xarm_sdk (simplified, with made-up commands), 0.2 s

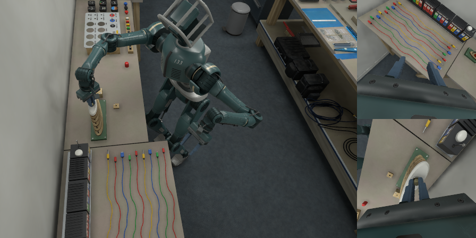R 589 -71 268, 0 0 -100, 97 26 0, 11. L 362 439 281, 67 0 -74, 0 -100 0, 57. Base. Camera 866 794 1357, -44 -39 -81, -76 64 11
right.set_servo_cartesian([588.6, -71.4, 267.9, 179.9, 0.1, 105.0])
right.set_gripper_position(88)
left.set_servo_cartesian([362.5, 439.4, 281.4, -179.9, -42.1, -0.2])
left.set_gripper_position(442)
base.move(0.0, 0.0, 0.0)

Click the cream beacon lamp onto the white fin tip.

right.set_servo_cartesian([588.5, -71.4, 269.8, 179.9, 0.1, 105.0])
right.set_gripper_position(211)
left.set_servo_cartesian([362.2, 439.4, 281.5, -179.9, -42.1, -0.2])
base.move(0.1, 0.0, 0.0)
